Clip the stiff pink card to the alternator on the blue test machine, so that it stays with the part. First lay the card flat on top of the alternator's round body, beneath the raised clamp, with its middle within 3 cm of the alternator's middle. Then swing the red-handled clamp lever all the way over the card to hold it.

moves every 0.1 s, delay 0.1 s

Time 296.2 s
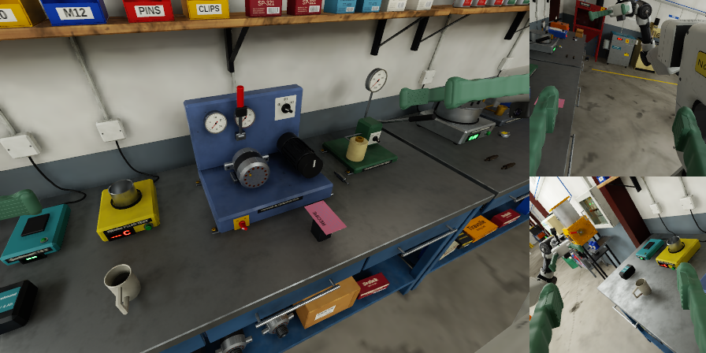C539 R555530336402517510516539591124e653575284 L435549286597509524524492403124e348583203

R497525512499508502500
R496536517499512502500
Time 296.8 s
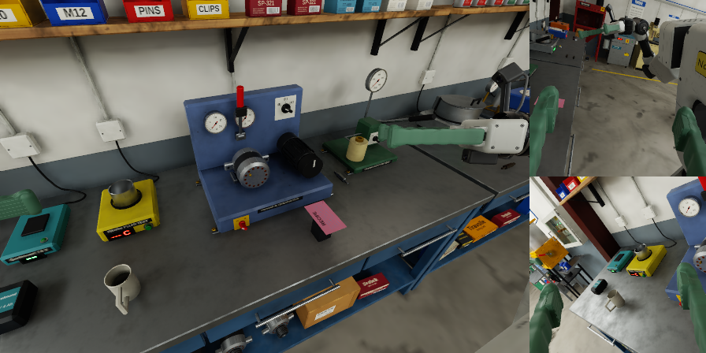C539 R551553347407516532536541584124e648591275 L435549286597509524524492403124e348583203

R489549524497513493500
R489549524496511491496
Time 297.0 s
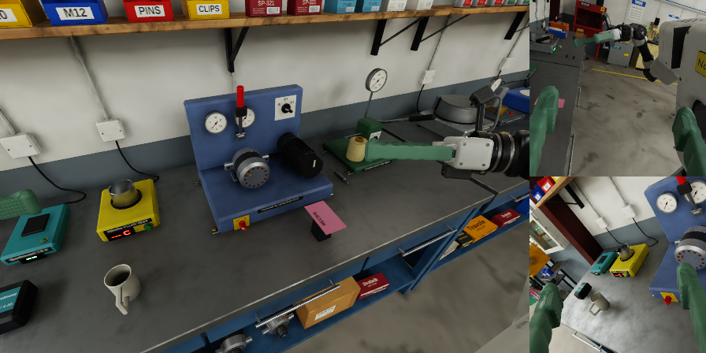C539 R549563352411520541545541579124e646595272 L435549286597509524524492403124e348583203

R489549524495510489500
R489549524495510488493
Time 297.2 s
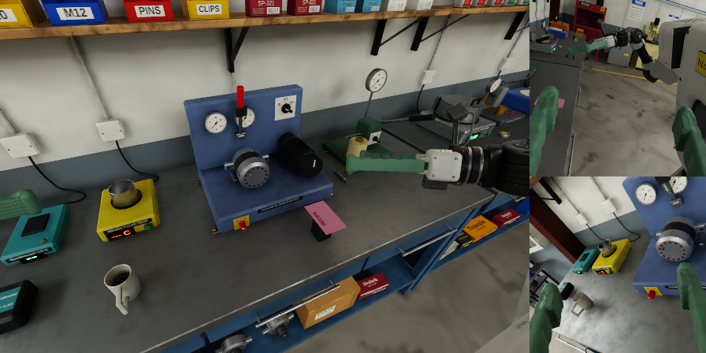C539 R546576358417530547556540573120e646595273 L435549286597509524524492403124e348583203

R489549523494510486500
R490548521493509485496
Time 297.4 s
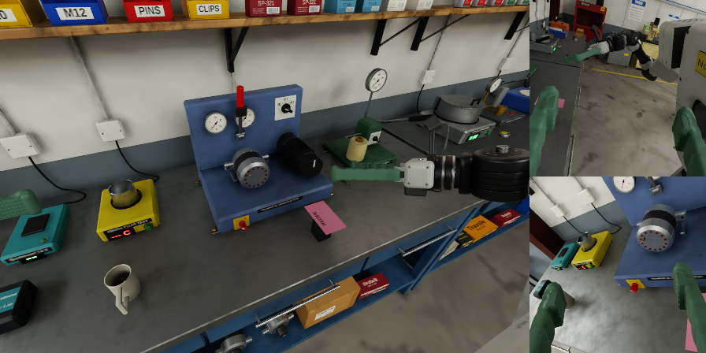C539 R543587363424539551564537567117e646593277 L435549286597509524524492403124e348583203

R492543518493507485500
R495536515493506486500
